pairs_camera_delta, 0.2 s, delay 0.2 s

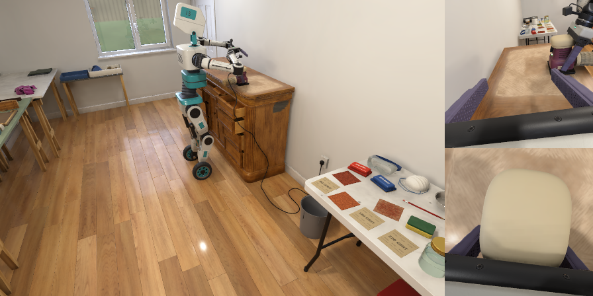R 173 -636 2381, 38 71 60, 38 47 -80, 98. L 193 -933 2587, 51 67 -54, -85 31 -43, 128. Base. Camera 1669, -4 -86 -52

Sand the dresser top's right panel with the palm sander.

R: position x=-16 y=+2 z=+34 rotation rx=-0.9 ry=-1.3 rz=+1.2 grip=-10 | L: position x=+2 y=+1 z=+1 rotation rx=-0.1 ry=-0.1 rz=+0.1 | base forward=+0 left=+0 turn_left=+0.0
